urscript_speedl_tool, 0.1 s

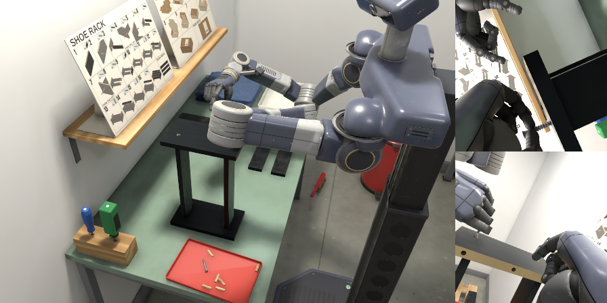R -27 709 1117, -16 71 -69, -43 -68 -59, 55, tips 15 -1 124, 15 94 125, 6 44 74, -10 41 66, -21 39 60. L -4 691 944, -84 33 -43, 45 -1 -89, 0, tips 18 -37 106, 19 -53 108, 7 -45 62, -10 -44 56, -22 -41 51. Base. Camera 1093, 0 62 79, 100 0 0

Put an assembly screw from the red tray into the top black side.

speedl(in_tool([0.000, 0.000, 0.000, 0.00, 0.00, 0.00]), a=5) # right
rq_move(109) # right
set_thumb([0.000, 0.000, 0.000]) # right
set_index([0.000, 0.000, 0.000]) # right
set_middle([0.000, 0.000, 0.000]) # right
set_ring([0.000, 0.000, 0.000]) # right
set_little([0.000, 0.000, 0.000]) # right
speedl(in_tool([0.009, -0.002, 0.005, 0.00, 0.00, 0.00]), a=5) # left
rq_move(254) # left
set_thumb([0.000, 0.000, 0.000]) # left
set_index([0.000, 0.000, 0.000]) # left
set_middle([0.000, 0.000, 0.000]) # left
set_ring([0.000, 0.000, 0.000]) # left
set_little([0.000, 0.000, 0.000]) # left
set_base([0.000, 0.000, 0.00])
